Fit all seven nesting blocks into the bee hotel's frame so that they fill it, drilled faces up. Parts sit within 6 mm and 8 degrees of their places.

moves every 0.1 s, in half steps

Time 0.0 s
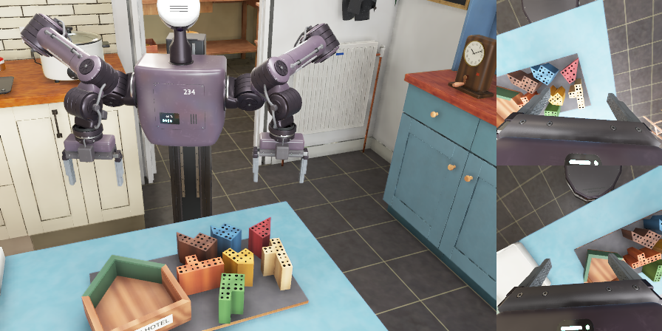C530 R407653491500600500600500500110e364575554 L524653500500600500600500500110e553579570

R499500502 L499498502
R498496504 L499496502
R498488504e504492497 L498490504e496490494
R499478502e503480495 L498478504e498478495
R499470502e503470495 L498468504e498468495
R498462504e505464496 L499462502e496462494
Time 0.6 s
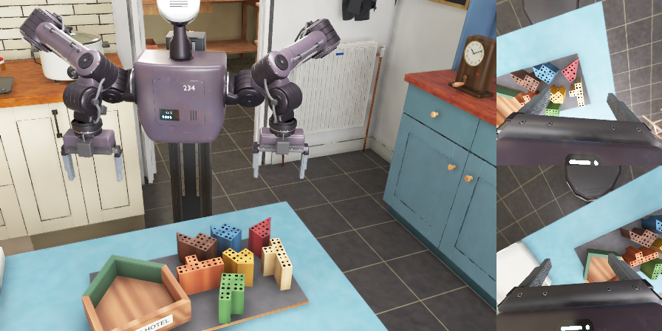C530 R407649491500600500600500500110e365571554 L524649501500600500600500500110e553574570

R498454504e505460498 L499454502e494458495
R499448502e508458497 L499448502e493456496
R499450502e506458496 L498448504e493456496
R499456502e505460496 L498454504e496458495
R498460504e505460496 L499458502e496460494
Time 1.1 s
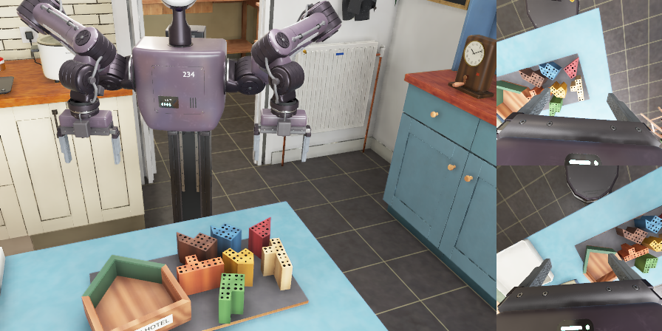C530 R407636491500600500600500500110e365559555 L524636501500600500600500500110e553563570

R498460504e505460496 L499458502e496460494
R499460502e503462495 L498460504e496460494
R499458502e503462495 L498460504e496460494
R498460504e503462495 L499460502e496460494
R498458504e505460496 L499458502e496458494
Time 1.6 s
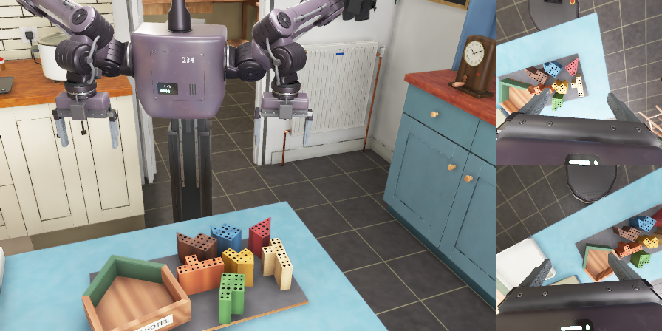C530 R407625491500600500600500500110e365548555 L524625500500600500600500500110e553552570

R498458504e505460496 L498456504e496458495
R499460502e505462496 L498458504e496460494
R499460502e505462496 L498460504e496460494
R499458502e505460496 L499458502e496458494
R498458504e505460496 L499458502e496458494
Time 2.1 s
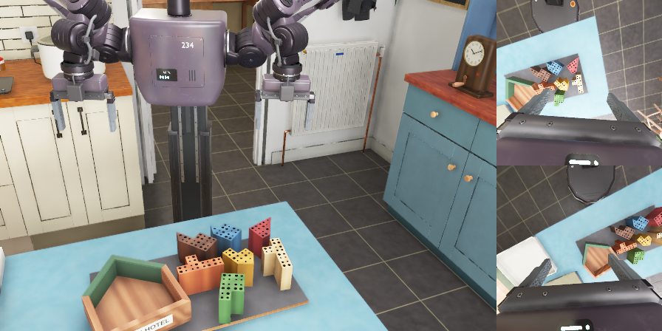C530 R407613491500600500600500500110e365536555 L524614500500600500600500500110e553540570

R498458504e505460496 L498458504e496458494
R498458504e505460496 L498458504e496458494
R498456504e505460496 L498456504e496458495
R498458504e505462496 L498458504e496460494
R499460502e505462496 L498458504e496460494
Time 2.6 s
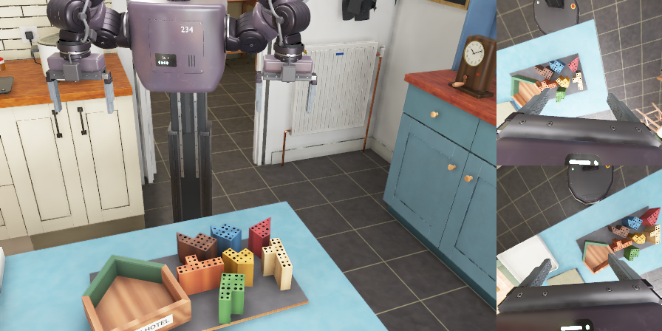C530 R407603491500600500600500500110e365525555 L524603500500600500600500500110e553529570

R499464502e504462493 L499462502e496460494
R498472504e500466491 L499470502e499462493
R498482504e501478494 L498482504e499476493
L498492504
R498496504
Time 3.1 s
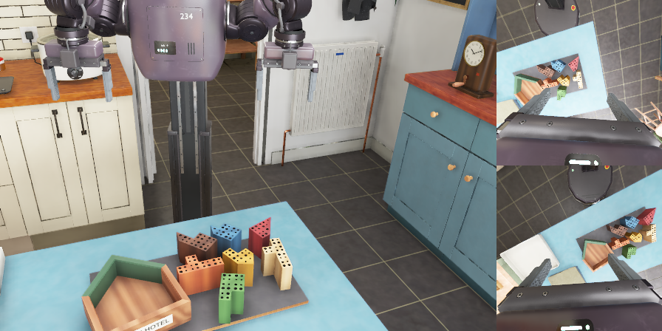C530 R407596491500600500600500500110e364518554 L524596501500600500600500500110e553521570

hold
hold
R498498504
hold
B500500505
B500500513
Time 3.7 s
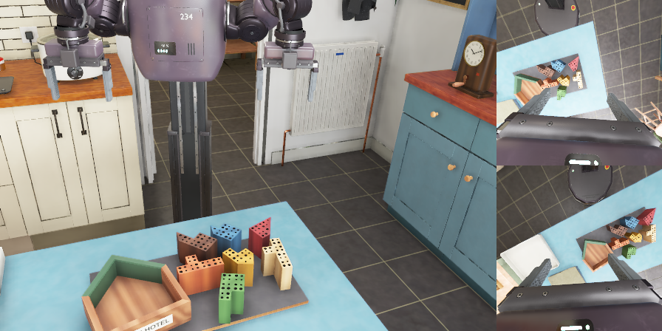C530 R407596491500600500600500500110e365518554 L524596501500600500600500500110e553521570

B500500524
B500500535
B500500544
L503498504 B500500552
B500500559
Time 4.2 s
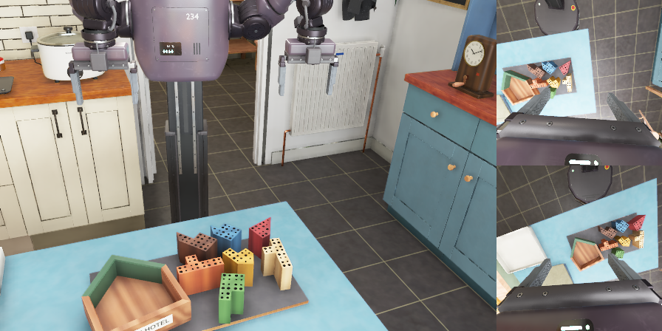C530 R426596486500600500599500514110e374518543 L540596513500600500599500514110e559521586

B500500566
B500500571
B500500575
B500500578
B500500579
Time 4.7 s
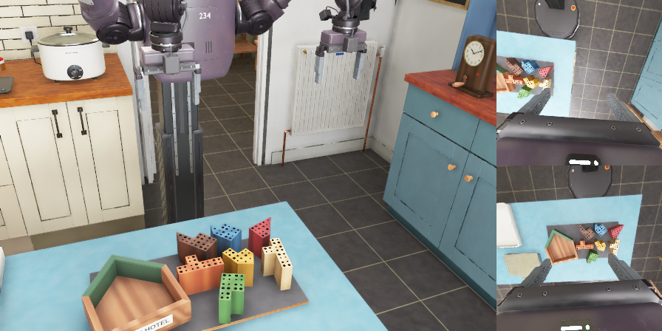C530 R462596485500600500591500541110e397518525 L565596541500600500591500541110e563521617

B500500578
B500500576
B500500574
B500500569
B500500563
